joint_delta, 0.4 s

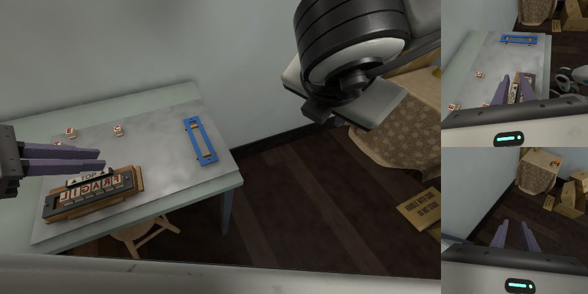R joints 146 18 -126 128 -83 82 135, 420 -200 195, 48 -47 -74, -70 -72 0, 35. L joints 21 130 -48 140 -15 19 -80, 340 293 108, 47 -50 -73, -73 -69 0, 28. Torso joints 283. Base. Camera 143 4 443, 59 3 -80, 5 -100 0

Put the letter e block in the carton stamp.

L370543621484562362634503
